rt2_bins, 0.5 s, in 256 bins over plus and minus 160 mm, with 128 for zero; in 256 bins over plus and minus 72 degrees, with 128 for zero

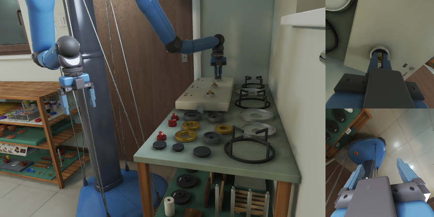R 215 -220 129, 0 0 -100, 0 -100 0, 94. L 211 700 77, 0 0 -100, -72 -69 0, 14. Base. Camera 1043 -543 384, -70 63 -32, 68 73 -7

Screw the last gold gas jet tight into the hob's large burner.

0 128 128 128 128 128 128 0 128 127 128 128 128 55 255 128 128 128
